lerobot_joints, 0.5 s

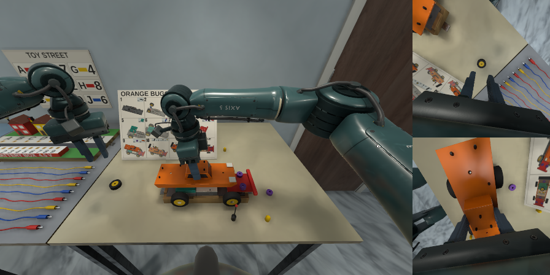R joints 102 5 -93 89 -79 97 -7, 407 28 120, 1 -16 -99, 100 1 0, 53. L joints 103 66 -87 107 -80 103 -111, 419 320 160, 0 0 -100, -44 90 0, 27. Torso joints 268. Base. Head 0 35. Camera 117 0 434, 82 0 -57, 0 -100 0
{"right_j1.pos": 102.3, "right_j2.pos": 4.8, "right_j3.pos": -92.8, "right_j4.pos": 88.9, "right_j5.pos": -79.0, "right_j6.pos": 97.5, "right_j7.pos": -7.0, "right_grip.pos": 48, "left_j1.pos": 103.1, "left_j2.pos": 65.8, "left_j3.pos": -86.7, "left_j4.pos": 107.1, "left_j5.pos": -80.1, "left_j6.pos": 102.9, "left_j7.pos": -111.1, "left_grip.pos": 24, "t1.pos": 268.3, "forward.pos": 0.0, "left.pos": 0.0, "turn_left.pos": 0.0, "pan.pos": 0.1, "tilt.pos": 34.9}

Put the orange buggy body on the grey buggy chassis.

{"right_j1.pos": 100.5, "right_j2.pos": 5.1, "right_j3.pos": -94.4, "right_j4.pos": 90.1, "right_j5.pos": -81.1, "right_j6.pos": 95.5, "right_j7.pos": -6.3, "right_grip.pos": 39, "left_j1.pos": 103.0, "left_j2.pos": 65.8, "left_j3.pos": -86.7, "left_j4.pos": 107.1, "left_j5.pos": -80.1, "left_j6.pos": 102.9, "left_j7.pos": -111.1, "left_grip.pos": 24, "t1.pos": 268.4, "forward.pos": 0.0, "left.pos": 0.0, "turn_left.pos": 0.0, "pan.pos": 0.2, "tilt.pos": 35.0}
